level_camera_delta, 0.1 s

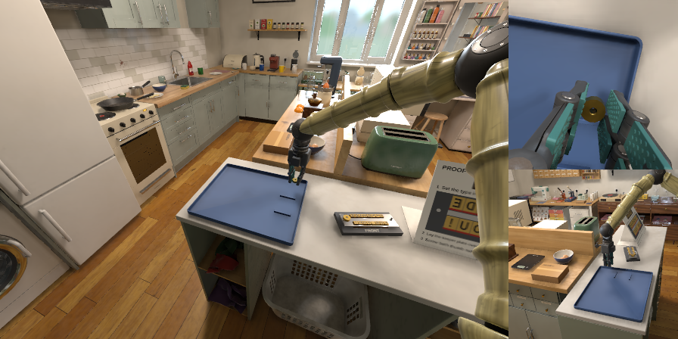R 184 542 686, 0 100 1, 88 0 -47, 23. Base. Camera 1507, 0 59 81, 100 0 0

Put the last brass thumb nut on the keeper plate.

R554499471499485500494 B500500500
